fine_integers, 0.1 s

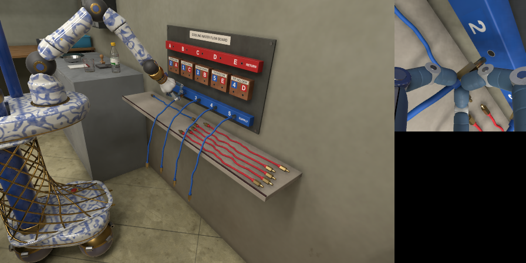R 668 -175 869, 67 -3 -74, 34 -88 34, 8, tips 0 -13 133, 9 5 127, -11 8 133. Base. Camera -50 -1236 1314, 56 69 -46, 79 -61 4
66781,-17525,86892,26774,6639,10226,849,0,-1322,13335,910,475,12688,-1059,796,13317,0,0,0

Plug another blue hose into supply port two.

67404,-17562,86898,26839,6357,10235,0,0,-696,12900,916,384,12792,-442,103,12713,22,-3,3
